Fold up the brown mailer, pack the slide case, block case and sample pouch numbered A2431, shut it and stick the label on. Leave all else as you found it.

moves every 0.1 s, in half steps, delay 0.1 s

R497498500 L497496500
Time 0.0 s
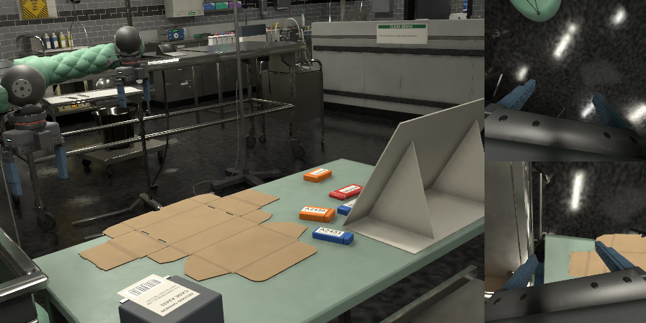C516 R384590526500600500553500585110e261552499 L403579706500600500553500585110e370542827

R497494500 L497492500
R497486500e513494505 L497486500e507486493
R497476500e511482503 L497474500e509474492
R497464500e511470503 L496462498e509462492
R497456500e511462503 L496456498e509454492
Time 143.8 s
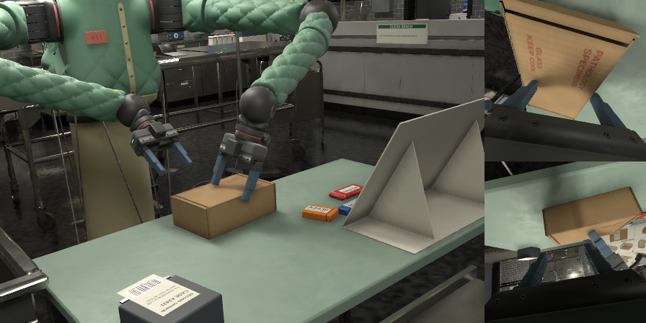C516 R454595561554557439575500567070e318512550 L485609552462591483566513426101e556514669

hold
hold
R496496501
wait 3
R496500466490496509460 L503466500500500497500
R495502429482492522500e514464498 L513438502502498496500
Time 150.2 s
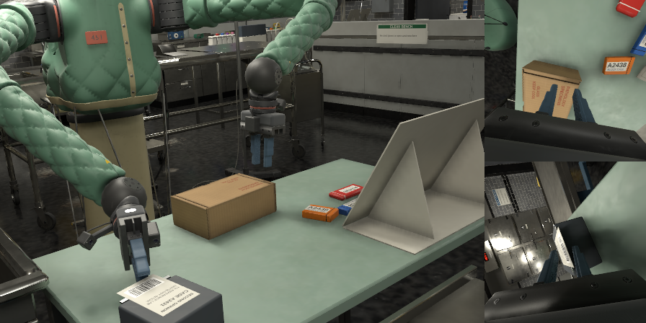C516 R453608446530534411489594533018e343520551 L506598566492599493568500426030e561497678

hold
hold
hold
R497506503503500500500
hold
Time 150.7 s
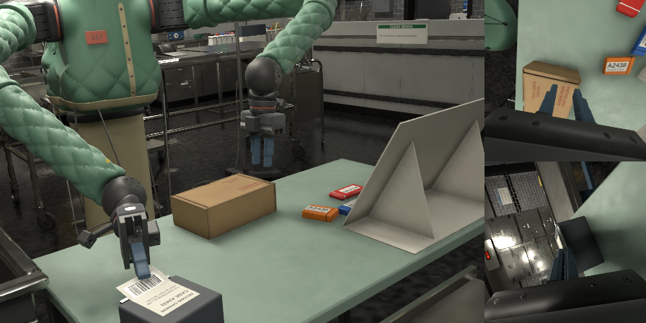C516 R453607446530533410489595531002e344520551 L506598566492599493568500426030e560497678

hold
R494502505 L499496501
R484488512
R473468521
R467436532e474456492
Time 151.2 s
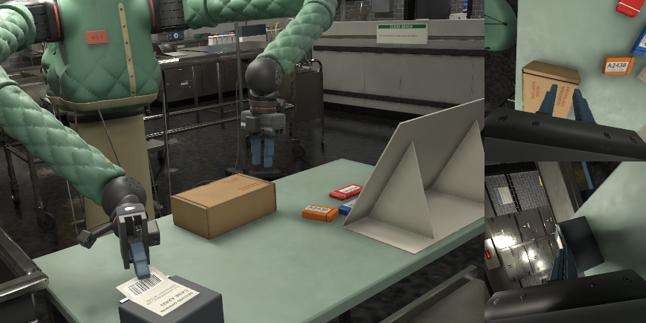C516 R453606446531532411489595531000e342519551 L506598566492599493568500426030e560497678

R474408534e475440493
R492412553e485450495
R505428574500502500500e493458498
R515442589
R519450593500504500500
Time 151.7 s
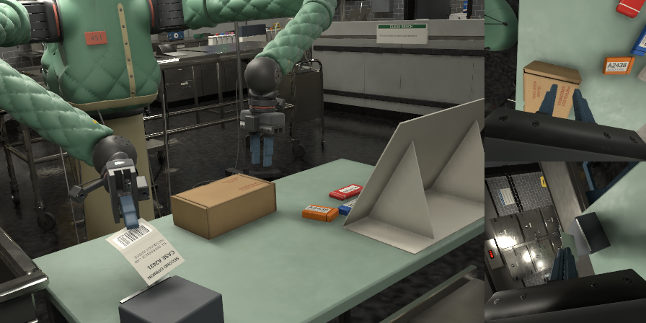C516 R449587459530533411489594532000e330503549 L506598567492599493568500426030e561498679

R521458597e517482501
R519460599e523480501
R519466601500502500500e525490501
R520480606500504500500e531502502
R523486606500504500500e540504502
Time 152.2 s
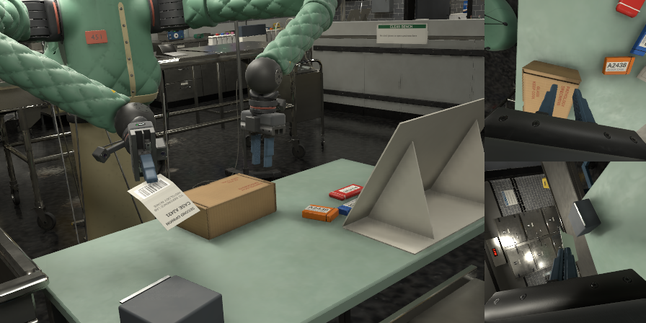C516 R455577485528534410490594532000e329494549 L506598566492599493568500426030e561497678

R523492606e542508502
R522496604500502500500e542510502
R522498607501504499500e552514504
R520500606e556516506
R520506606500504500500e556524506 Le492502483
